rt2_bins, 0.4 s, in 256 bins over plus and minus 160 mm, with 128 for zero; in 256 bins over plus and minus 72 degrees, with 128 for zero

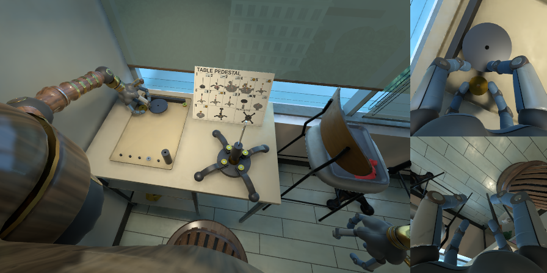R 303 -498 934, 0 0 -100, 0 100 0, 80, tips 0 -50 179, 50 0 179, 0 50 179, -50 0 179. L 707 610 898, 26 -39 -88, -25 -91 33, 65, tips 0 40 176, 37 0 176, 3 -45 178, -43 3 178. Base. Camera 101 23 1702, 52 17 -84, 31 -95 0

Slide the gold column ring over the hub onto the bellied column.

0 128 128 128 128 128 128 151 128 128 128 128 128 128 128 128 128 128 128 128 99 113 128 128 128 128 189 128 128 128 128 128 128 128 128 128 128 128 128 128 128 128
